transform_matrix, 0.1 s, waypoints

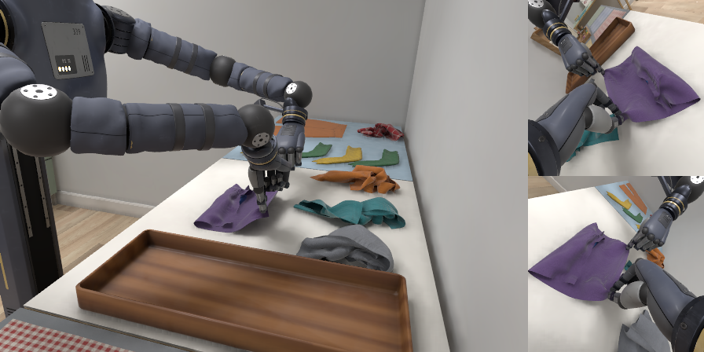R 582 -17 64, 6 4 -100, -3 100 3, 0, tips 15 38 125, 17 51 125, 6 45 63, -10 43 56, -22 42 51. L 579 154 64, 6 -3 -100, 3 100 -3, 0, tips 15 -39 124, 16 -52 126, 6 -45 63, -10 -43 56, -22 -42 51. Base. Camera 781 -744 401, -25 91 -34, 96 28 4
right matrix: -0.998 -0.033 0.061 0.582 -0.030 0.999 0.035 -0.017 -0.062 0.034 -0.997 0.064; gripper: 0.000; thumb: 0.015 0.038 0.125; index: 0.017 0.051 0.125; middle: 0.006 0.045 0.063; ring: -0.010 0.043 0.056; little: -0.022 0.042 0.051
left matrix: -0.998 0.033 0.061 0.579 0.031 0.999 -0.031 0.154 -0.062 -0.029 -0.998 0.064; gripper: 0.000; thumb: 0.015 -0.039 0.124; index: 0.016 -0.052 0.126; middle: 0.006 -0.045 0.063; ring: -0.010 -0.043 0.056; little: -0.022 -0.042 0.051
base: 0.000 0.000 0.000

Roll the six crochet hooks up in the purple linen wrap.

right matrix: -0.995 -0.034 0.089 0.557 -0.030 0.999 0.038 -0.020 -0.091 0.035 -0.995 0.086; thumb: 0.017 0.059 0.117; index: 0.020 0.032 0.118; middle: 0.006 0.044 0.063; ring: -0.010 0.043 0.055; little: -0.021 0.042 0.051
left matrix: -0.990 0.035 0.137 0.555 0.030 0.999 -0.037 0.154 -0.138 -0.033 -0.990 0.086; thumb: 0.017 -0.056 0.118; index: 0.020 -0.032 0.117; middle: 0.006 -0.044 0.064; little: -0.021 -0.041 0.052
base: 0.000 0.000 0.001
